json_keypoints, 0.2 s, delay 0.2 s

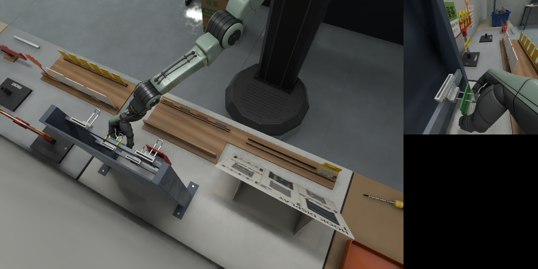R 880 -299 121, 63 21 -74, 4 -97 -24, 41, tips 19 15 149, 19 96 150, 8 55 75, -13 51 67. Base. Camera 972 217 997, -30 -28 -91, -53 85 -8
{"arm": {"points": [803.8, -324.0, 209.9, 878.7, -269.3, 127.9, 881.2, -328.4, 113.4], "thumb": [19.5, 15.2, 148.8], "index": [19.2, 96.0, 150.1], "middle": [8.1, 54.6, 75.2], "ring": [-13.3, 50.6, 67.3]}, "base": [0.0, 0.0, 0.000]}

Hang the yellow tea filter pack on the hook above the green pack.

{"arm": {"points": [800.9, -324.0, 210.2, 875.7, -268.4, 128.4, 878.4, -329.2, 113.4], "thumb": [19.4, 13.2, 148.7], "index": [19.2, 98.0, 150.1], "middle": [8.1, 51.9, 85.2], "ring": [-13.3, 49.6, 75.4]}, "base": [0.1, 0.0, 0.000]}
